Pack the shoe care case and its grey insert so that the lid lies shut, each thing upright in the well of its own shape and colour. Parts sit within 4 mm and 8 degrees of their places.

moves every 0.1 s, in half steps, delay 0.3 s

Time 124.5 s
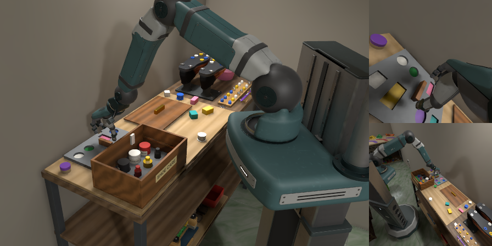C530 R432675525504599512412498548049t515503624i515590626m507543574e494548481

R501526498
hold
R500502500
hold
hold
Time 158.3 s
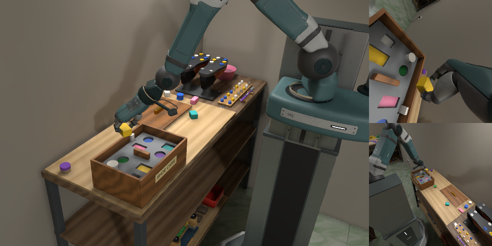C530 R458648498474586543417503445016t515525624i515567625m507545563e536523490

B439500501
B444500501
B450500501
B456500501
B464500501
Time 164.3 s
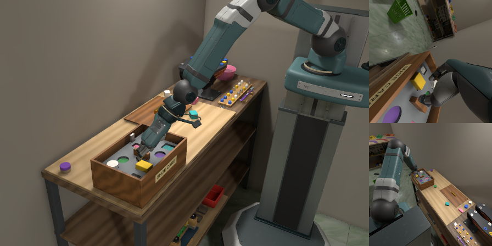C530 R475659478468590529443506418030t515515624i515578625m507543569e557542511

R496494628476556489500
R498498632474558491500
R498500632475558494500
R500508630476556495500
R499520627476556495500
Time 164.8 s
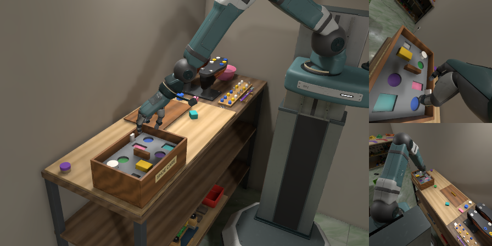C530 R475653507488597519413499451031t515515624i515578625m507544574e558532525

R499552604481546496500
R499580577487532498500
R499590542494516501500
R500582517499506502500
R500562503
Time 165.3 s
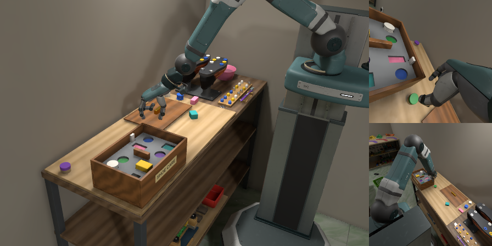C530 R476661536498600502400498496031t515515624i515578625m507544574e555534540

R502542501
R500520500
hold
R500500500
hold
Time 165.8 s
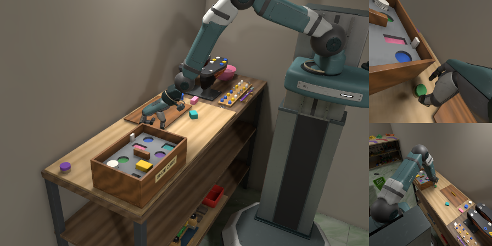C530 R475677539497600500400497501031t515515624i515578625m507544574e547547543

hold
R500516500
R501530498
R501536498
R501530498500500500500
R500516500
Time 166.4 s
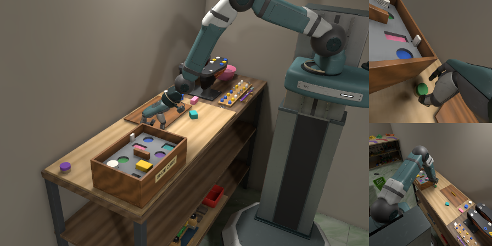C530 R475680539497600500400497501031t515515624i515578625m507544574e547549543

R500504500
R500500500
hold
hold
Rt500505500i500495500
hold
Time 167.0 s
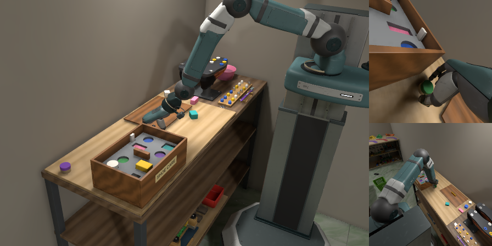C530 R475685539497600500400497500031t515515624i515578625m507544574e545554543

Rt500505500i500495500
Rt500504500i500495500
Rt500504500i500495500
Rt500504500i500495500
Rt500501500i500498500
Rt500505499i500495499
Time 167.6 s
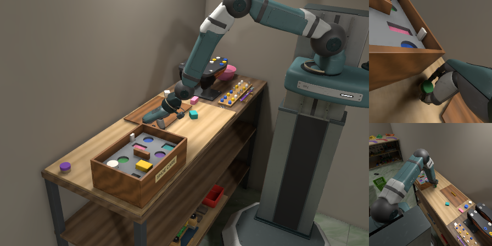C530 R475685539497600500400497500022t515521624i515571625m507544574e545554543

Rt500511497i501489497m500500497
Rt501516496i502485496
R500488500i502485496m500500497
R500468500t501515497i502485496m500500497
R498436499m500500497
R498408496m500500497
R495388484500496500500
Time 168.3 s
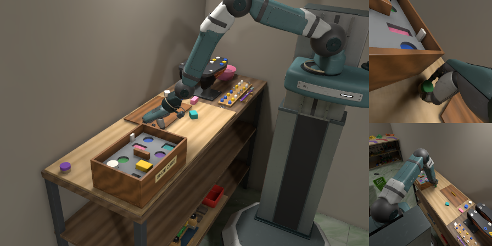C530 R475684539497600500400497500018t515524624i515569625m507544571e545553543

R489384464500492500500m500500497
R480398440501488498500
R468418416500486497500
R461444395498482499500m500500497
R460468384500480500500
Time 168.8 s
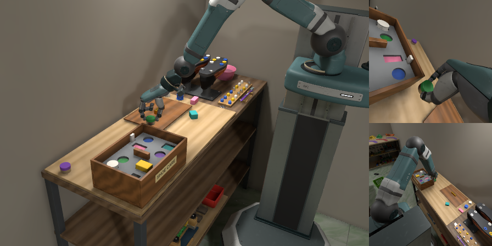C530 R474658534497600500400497497018t515524624i515569625m507544567e553536541

R459490379500480500500
R456504376499482502500
R458522383499484502500
R463540392499484502500
R472554414499488502500
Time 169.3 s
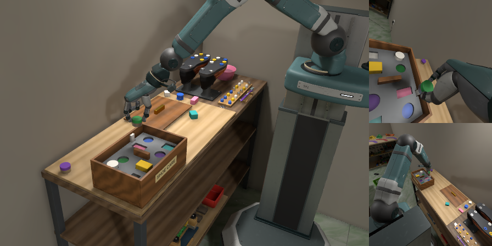C530 R464648507498600500402498480018t515524624i515569625m507544563e556534530

R483564442499492502500
R491560468
R495546486
R499528494
hold
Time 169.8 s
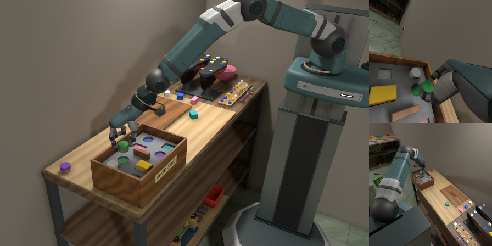C530 R456660485498600499405498470018t515524624i515569625m507544563e550551519

R500502500
hold
hold
hold
hold
R503500500501498498500
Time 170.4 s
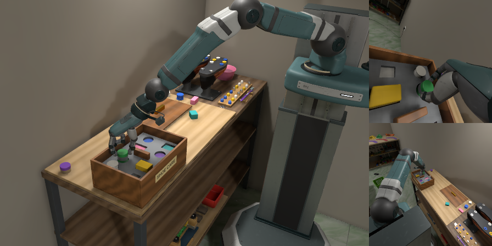C530 R456665484497600499405497470018t515524624i515569625m507544563e548557517

R504500498
R502502497
hold
R500504500
R500504500
R500506500
R500508500
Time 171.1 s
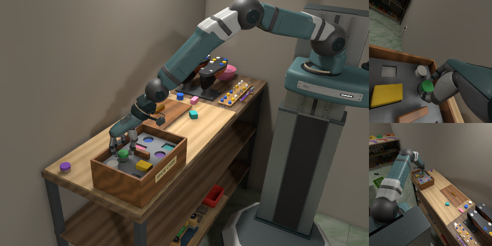C530 R456665484498600499405498469018t515524624i515569625m507544563e548557517

R500512500
R500512500
hold
hold
hold
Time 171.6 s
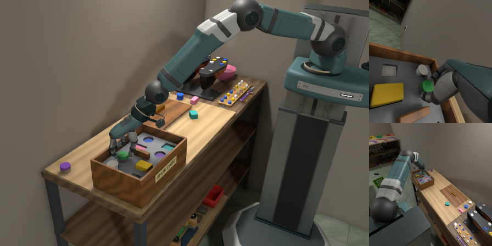C530 R456667484498600499405498469018t515524624i515569625m507544563e547558517

hold
Rt501513497i502487497m500501499
Rt500505499i500494499m500501500
R502496501t500499500i500501500m500499500
R500492503t500497500i500503500m500499501
R501476506t500496500i500505500
R505460514500502500500t500493500i500508500m500500504
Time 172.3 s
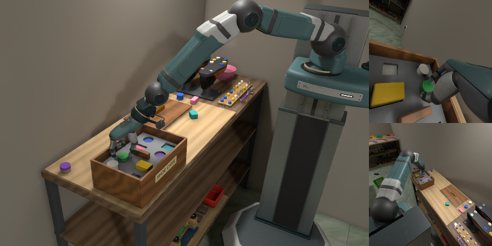C530 R456668484498600499405498469019t515523624i515569625m507545563e547559517

R512448537500506500500i500506500m500500506
R517446563498510499500t500496500m500499507
R523456585498514499500t500499500m500500506
R528470599498518499500m499500505
R531484611498520499500
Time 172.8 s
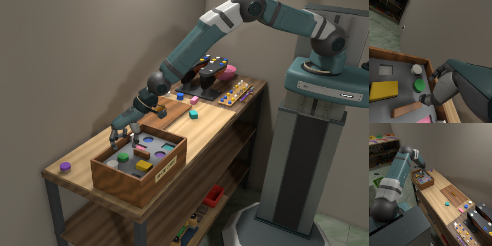C530 R458659489498600499404497472030t515516624i515577625m507544568e549552519

R534492621498522499500
R534498624498524499500m500500501
R535500626498524499500
R535500626498524499500
R535500626498526499500
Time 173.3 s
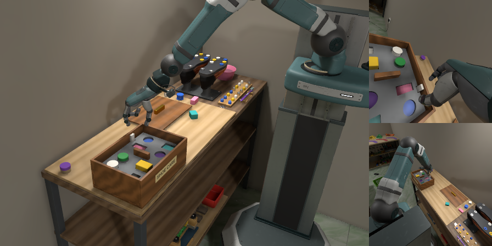C530 R465653513498600498401497487030t515516624i515578625m506543574e553537531

R535500626497526500500
R535500626499526502500
R536500628500526500500
R536500628498528499500
R536500628498528499500
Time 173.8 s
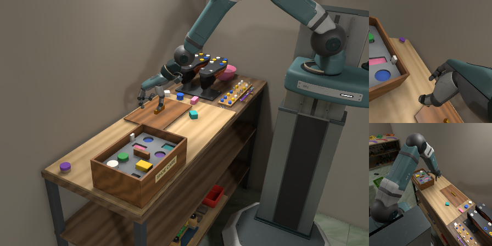C530 R474653548497600496401497512030t515516624i515578625m506543574e557531545

R536500628499528502500
R536500628499528502500
R539500627498528499500
R539502627498528499500
R538504629499528502500
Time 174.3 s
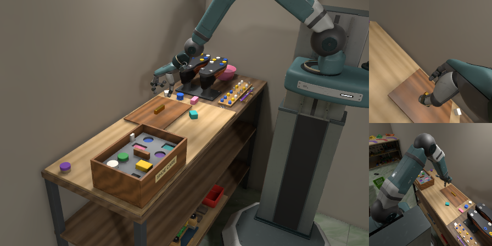C530 R483653580495600495407497536030t515516624i515578625m506543574e561529560

R536508628499528502500
R538512626499526502500
R539524625499526502500
R538538619499524502500
R533554605499520502500
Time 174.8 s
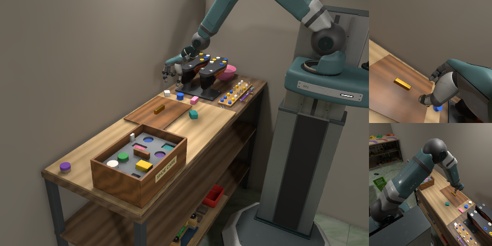C530 R492655612493600494419498559030t515516624i515578625m506543574e565531575

R528566589502516501500
R520572563502512501500
R512568537
R507554518500504500500
R504536508
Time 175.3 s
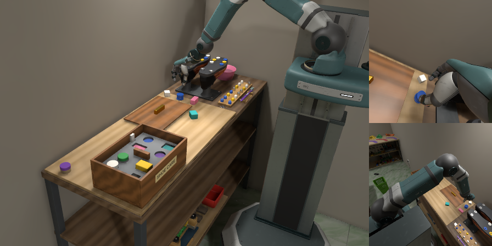C530 R500667638491599495431498573030t515516624i515578625m506543574e566542590

R503518502
R502506501502500501500
hold
hold
hold
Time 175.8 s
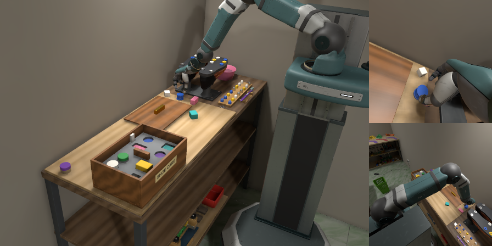C530 R501678642491599494433498574030t515516624i515578625m506543574e565552594

R501516498
R501530498
R501536498
R501530498
R501516498
hold
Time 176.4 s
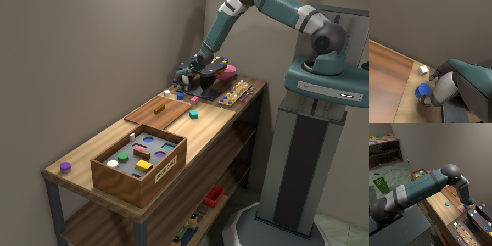C530 R502680642491599495433498574030t515516624i515578625m506543574e564555595

hold
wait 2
Rt500505500i500495500
hold
Rt500505500i500495500
Rt500504500i500495500
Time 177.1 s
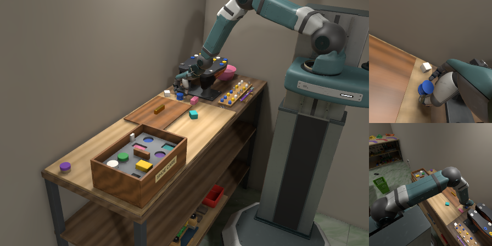C530 R502685641490599495433497574030t515516624i515578625m506543574e563558596

Rt500504500i500495500
Rt500504500i500495500
Rt500501500i500498500
Rt500505499i500495499m500500499
Rt501511497i501489497m500500497
